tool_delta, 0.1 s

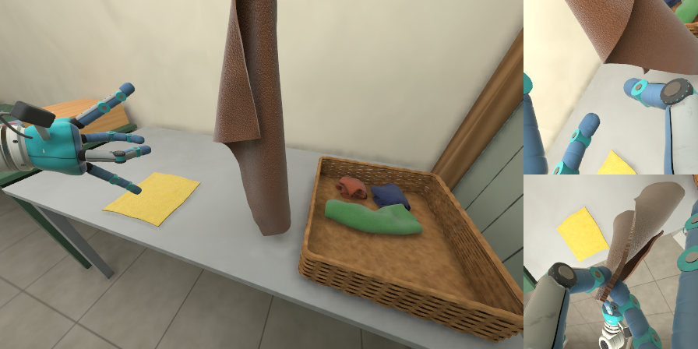R -2 -106 385, -21 94 27, -14 24 -96, 0, tips 0 -8 120, 83 0 119, 0 4 118, -75 0 122. L -220 151 304, 74 27 62, 64 1 -77, 34, tips 0 24 123, 93 0 111, 0 -23 123, -95 0 110. Base. Head 3 35. Camera 502, 0 58 81, 100 0 0

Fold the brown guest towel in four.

R500500500500500500500t500518487i503500498m500478481r500500500 L500500500t500500500i503500497m500500500r498500498
